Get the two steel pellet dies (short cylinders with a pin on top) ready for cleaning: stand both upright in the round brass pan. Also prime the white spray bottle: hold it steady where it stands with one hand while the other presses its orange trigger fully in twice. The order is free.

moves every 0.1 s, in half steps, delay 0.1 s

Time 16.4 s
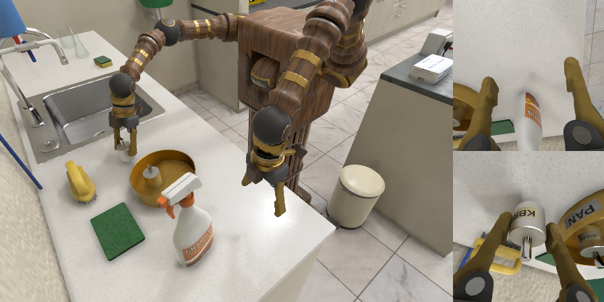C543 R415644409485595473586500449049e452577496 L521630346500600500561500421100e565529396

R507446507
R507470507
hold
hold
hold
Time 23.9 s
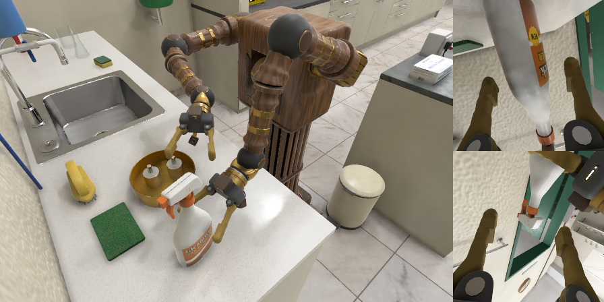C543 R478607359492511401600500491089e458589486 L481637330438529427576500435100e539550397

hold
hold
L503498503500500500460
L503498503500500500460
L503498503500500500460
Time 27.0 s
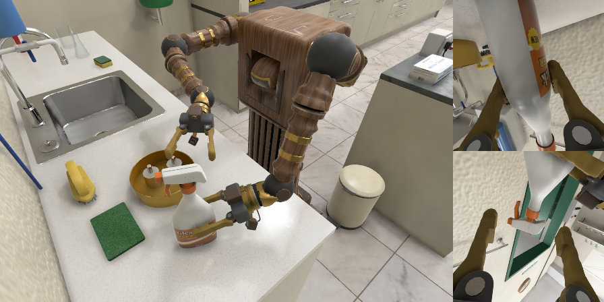C543 R478607359492511401600500492089e458589486 L479637336406529481520500402055e558554379

L506498516500524500500
L505498517499524501500
L505498514499524501500
L504498513499520501500
L505498509
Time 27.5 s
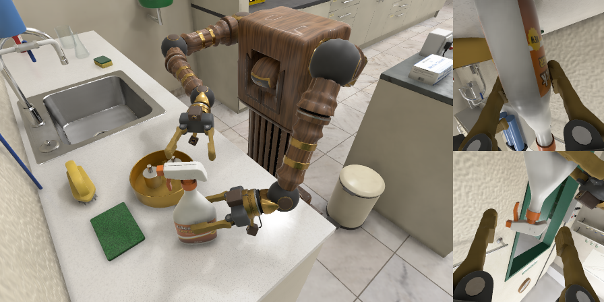C543 R478607359492511401600500492089e458589486 L479637339404529497503500400055e559557377

L505498506499506499500
hold
hold
hold
R501500486e516522482
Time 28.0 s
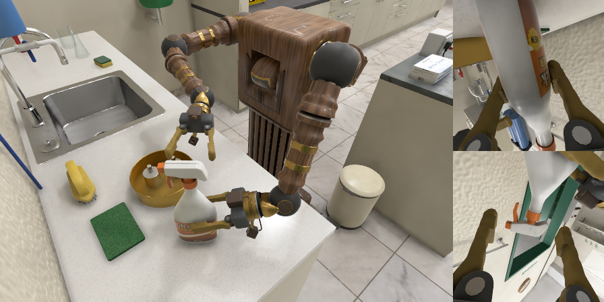C543 R478607359492511401600500492089e458589486 L479637339404529503497500400055e559557376

R499500466500498500500
R499504436500496500500
R497506416500494500497
R499506409
R499506415500498500496
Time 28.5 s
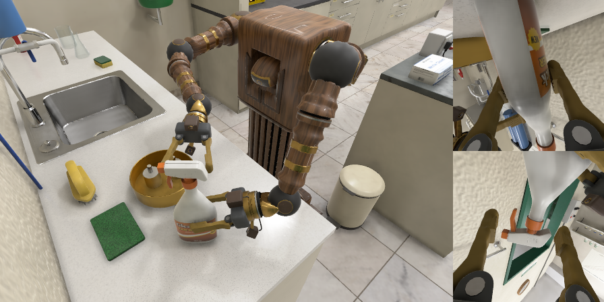C543 R477608348494511401600500494086e463591479 L479637339404529503497500400055e559557376

R501504432
R501502453
R503500476
hold
hold
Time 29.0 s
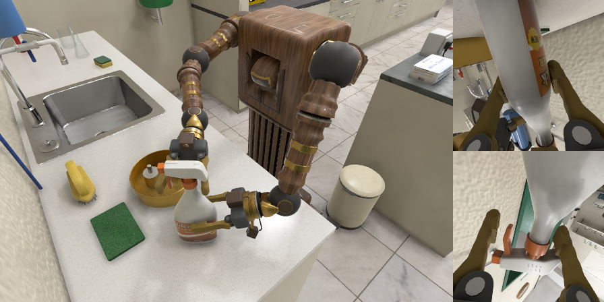C543 R476609335495511401600500495082e479593467 L480637339404529503497500400055e559557376

R505498509499500501482
hold
hold
hold
R504494510500500500489
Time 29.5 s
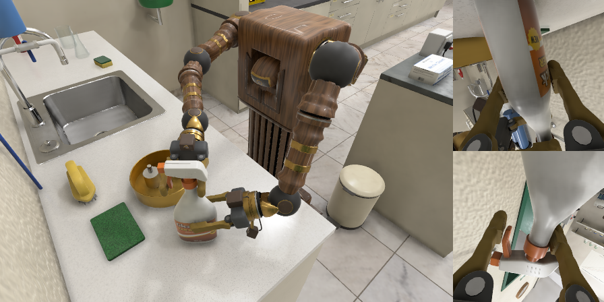C543 R476609335495510401600500495064e479594467 L479637339404529503497500400055e559557376

R508494509
R508494509500500500490
R509494510500502500490
R511494509500500503490
R509494510500500503500 L506498503499502501500
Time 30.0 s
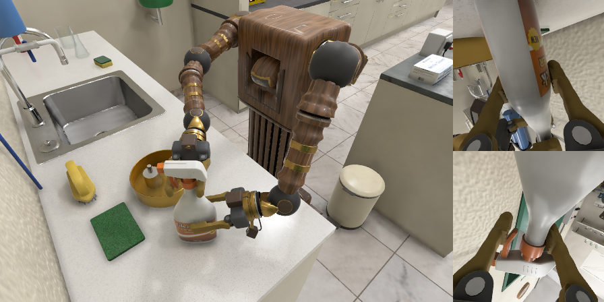C543 R477609335494511401600499494047e480593467 L479637339404529502497500400055e559557376

hold
hold
R505494509500500500490
R505494509500500500490
R505494509500500500490
